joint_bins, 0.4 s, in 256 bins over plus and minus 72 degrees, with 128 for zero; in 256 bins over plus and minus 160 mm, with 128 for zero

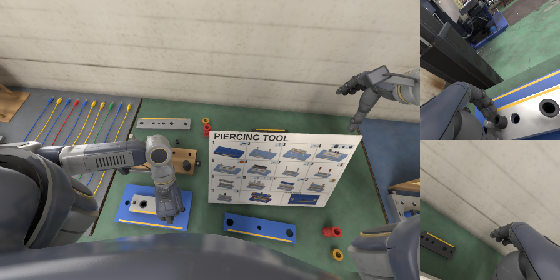R joints 70 63 -54 120 58 -101 27, 432 -300 326, 0 0 -100, 100 0 0, 96, tips 15 -12 123, 21 106 124, 4 106 125, -13 107 122, -28 104 102. L joints 65 57 -128 116 80 -84 -104, 160 155 58, 0 0 -100, 97 26 0, 29, tips 15 -23 124, 24 -67 125, 7 -67 125, -10 -40 66, -22 -39 59. Torso joints 712. Base. Head 8 62. Camera 97 8 694, 46 7 -88, 14 -99 0

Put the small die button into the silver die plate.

128 128 128 128 128 128 128 255 128 128 128 128 128 128 128 128 128 128 128 128 128 128 128 131 131 127 128 129 128 124 61 128 128 128 128 133 128 128 132 128 128 128 128 128 128 128 128 128 128 128 128 128
